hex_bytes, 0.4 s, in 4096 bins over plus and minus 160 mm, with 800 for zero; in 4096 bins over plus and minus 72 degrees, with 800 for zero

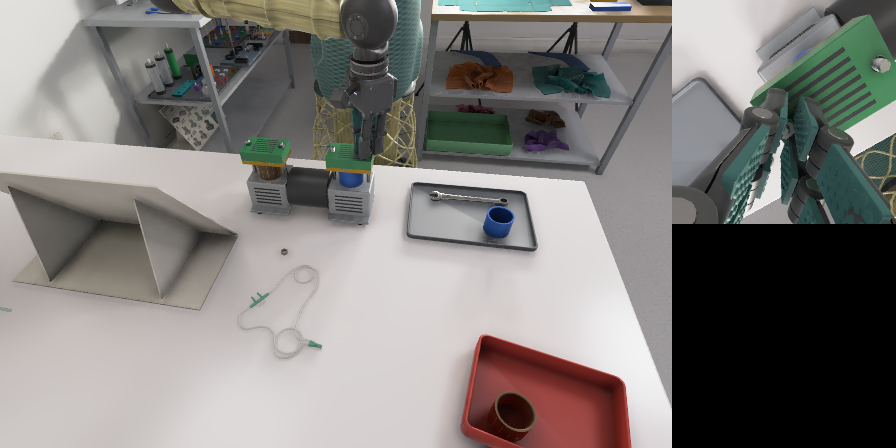R 41 428 642, 0 100 0, -43 0 90, 8. Base. Camera 603, -4 71 71, 100 5 0

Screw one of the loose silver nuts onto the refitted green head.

8008008007FE803BBCFF7800800800
